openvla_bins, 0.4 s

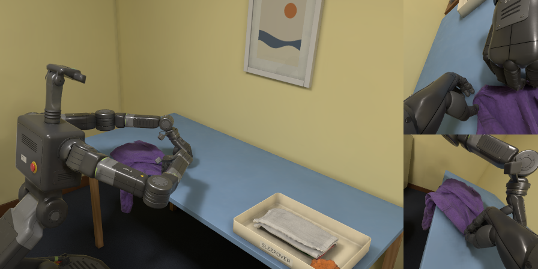R -182 189 1863, -28 76 59, -29 -65 70, 0, tips 14 39 125, 22 48 125, 2 48 126, -13 47 121, -28 49 109. L -108 145 1964, -13 87 48, -94 -27 23, 27, tips 15 -26 124, 21 -67 125, 4 -68 125, -13 -67 122, -27 -70 109. Base. Camera 1721, 3 -92 -40

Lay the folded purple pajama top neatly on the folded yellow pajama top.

128 128 128 128 128 128 0 128 128 128 128 128 128 128 128 128 128 128 128 128 128 128 135 109 117 126 127 123 71 128 128 128 128 128 128 128 128 128 128 128 128 128 128 128 128 128 128
